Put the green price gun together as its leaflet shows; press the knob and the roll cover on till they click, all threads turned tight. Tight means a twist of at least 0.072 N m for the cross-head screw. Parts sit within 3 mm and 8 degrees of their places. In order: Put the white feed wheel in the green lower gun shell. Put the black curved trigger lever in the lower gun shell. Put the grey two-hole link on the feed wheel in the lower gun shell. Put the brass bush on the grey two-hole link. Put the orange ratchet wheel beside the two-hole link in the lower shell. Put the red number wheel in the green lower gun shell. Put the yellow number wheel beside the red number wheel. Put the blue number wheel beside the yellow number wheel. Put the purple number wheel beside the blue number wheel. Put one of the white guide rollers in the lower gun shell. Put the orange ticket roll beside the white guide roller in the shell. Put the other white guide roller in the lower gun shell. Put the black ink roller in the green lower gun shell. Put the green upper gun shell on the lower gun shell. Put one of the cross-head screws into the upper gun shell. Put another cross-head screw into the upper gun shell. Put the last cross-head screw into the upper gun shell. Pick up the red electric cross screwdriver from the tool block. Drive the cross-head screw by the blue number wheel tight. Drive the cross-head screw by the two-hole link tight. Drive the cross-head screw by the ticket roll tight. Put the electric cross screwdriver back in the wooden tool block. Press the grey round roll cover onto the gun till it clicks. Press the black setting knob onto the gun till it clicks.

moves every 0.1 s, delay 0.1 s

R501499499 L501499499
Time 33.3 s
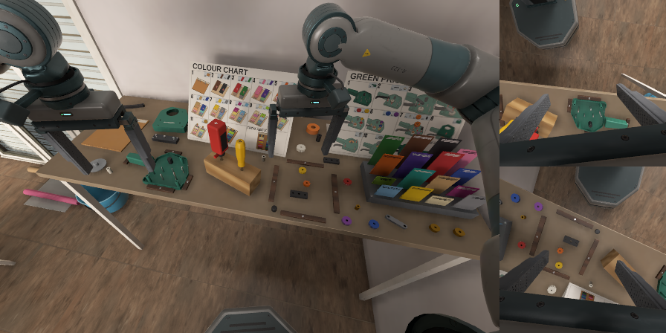C549 R530594345500600500400500493128e611548334 L427588326500600500400500493128e351535290

R501498499 L501497499
R501493499e499495500 L501493499e501495502
R500486499e499488500 L500486499e501488501
R500479499e499481500 L500479499e501481501
R500473498e499477501 L500473498e501477501
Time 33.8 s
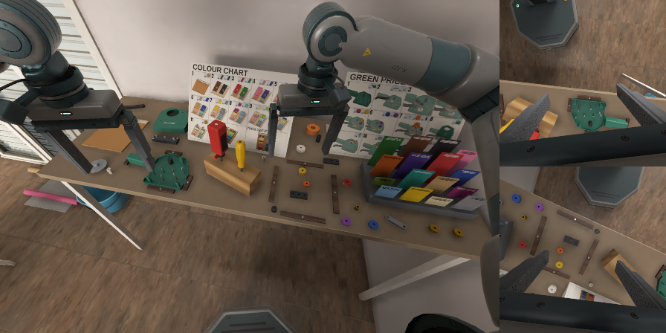C549 R530594345500600500400500493128e611546334 L427587326500600500400500493128e351533290

R501470498e499474500 L501469499e501474502
R501471499e499474500 L501471499e501474502
R501471499e499474500 L501471499e501474502
R501472499e499474500 L501472499e501474502
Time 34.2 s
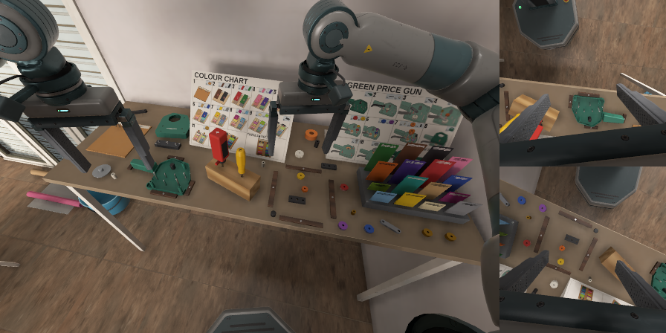C549 R530593345500600500400500493128e611546334 L427586326500600500400500493128e351533290

R501472499e499474500 L501472499e501473501
R501475499e500477500 L501475499e501476501
R501478499e500480500 L501478498e501480502
R500477499e499479501 L501477498e501479502
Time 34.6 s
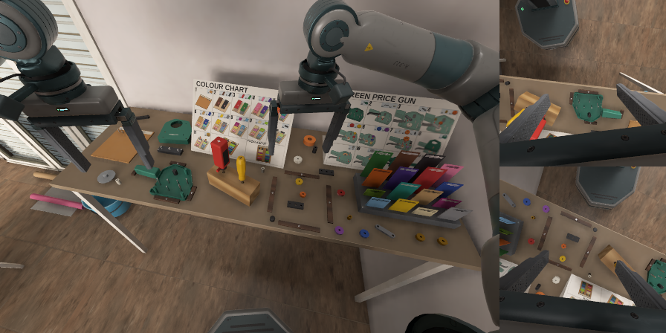C549 R530592345500600500400500493128e611545334 L427586326500600500400500493128e351532290

R500475499e499477501 L501475499e501477502
R500475499e499477500 L500475499e501476501
R501477498e500478500 L500476499e501478501
R501479498e500480500 L501478498e501480502
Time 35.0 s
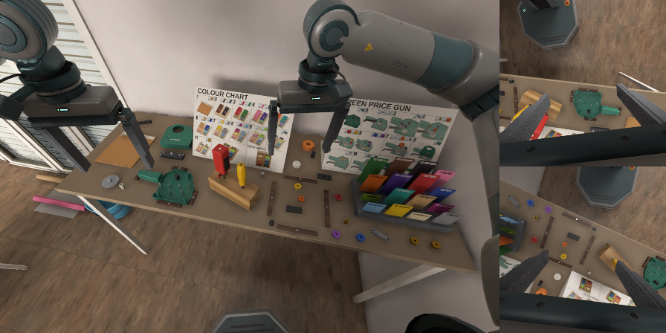C549 R530592345500600500400500493128e611545334 L427586326500600500400500493128e351532290

R501477499e500479500 L501477499e501478502
R501476499e499478501 L501476499e501477502
R501474499e499476500 L501475499e500475501
R500475498e499476500 L501475498e501476502
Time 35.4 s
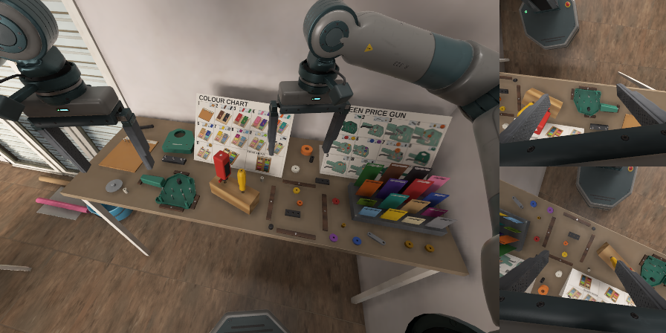C549 R530593345500600500400500493128e611546334 L427586326500600500400500493128e351533290

R500478498e500478500 L501478498e500477501
R500484499e500483500 L500484498e500483501
L500491499
hold
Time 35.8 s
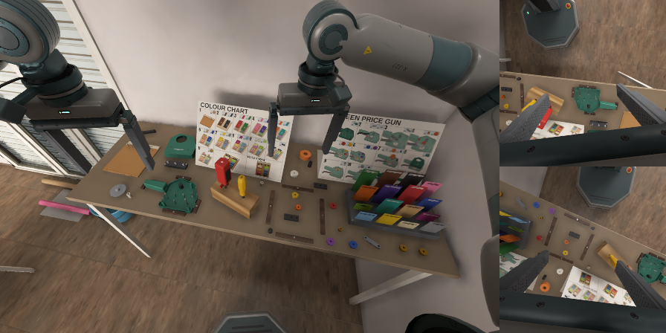C549 R530594345500600500400500493128e611547334 L427588326500600500400500493128e351534290

hold
hold
R501498498
hold
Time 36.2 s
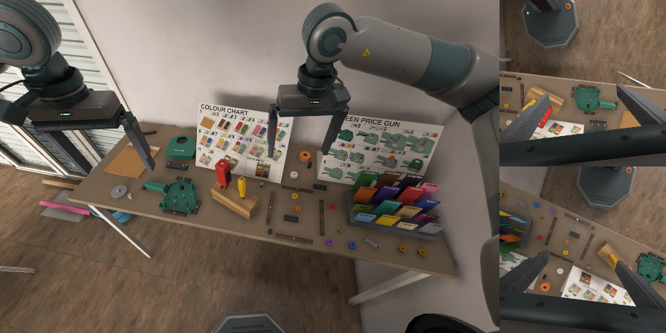C549 R530594345500600500400500493128e611547333 L427588326500600500400500493128e351534290

R501499498500500500460
R504493503500504500460e503490498
R509485510500510500460e507474494
R517485521500517500460e514467489
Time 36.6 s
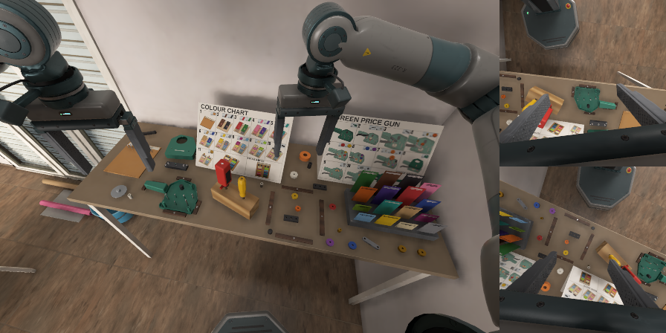C549 R530594346500600500400500495075e612544333 L427588326500600500400500493128e351534290

R526496532499523500500e518478487
R532515540499528501500
R534534544499533501500
R533550543499535501500
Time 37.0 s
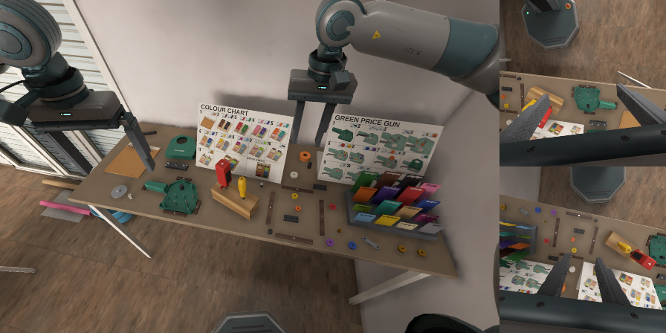C549 R538594357499600498403500523048e618541329 L427588326500600500400500493128e351535290

R530559541499536500500
R527563539500537500500
R523566537500537500500
R519567536500537501500
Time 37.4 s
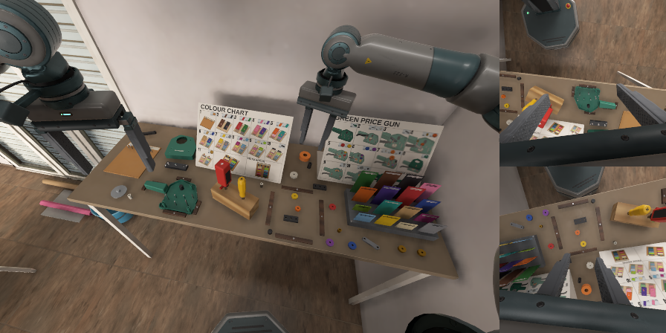C549 R548613371498600497421500561048e621552327 L427588326500600500400500493128e351534289

R516569536500537501500
R512570536501537501500
R508571536501537501500
R503571536501537501500
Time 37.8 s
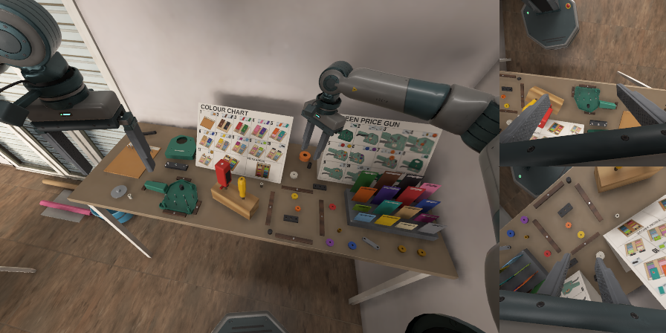C549 R553637384495600497454501589048e618564329 L427588326500600500400500493128e351534290

R499571535501537501500
R496571534501533501500
R493571531502525501500
R492566525502515501500
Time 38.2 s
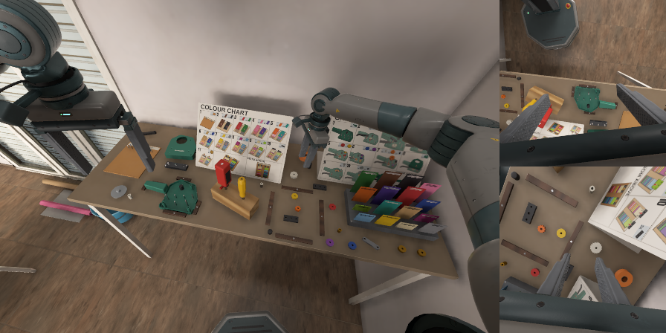C549 R553661397493600498494502600048e607578332 L427588326500600500400500493128e351534289

R493559517
R495547510
R497534504
R498520501
